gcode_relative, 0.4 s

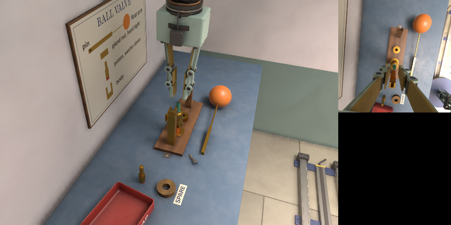R 781 -492 178, 1 -1 -100, -100 0 -1, 27. Camera 596 175 645, 24 -74 -63, -95 -32 2

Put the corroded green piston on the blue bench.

G91 G1 X-0.4 Y3.3 Z-7.2
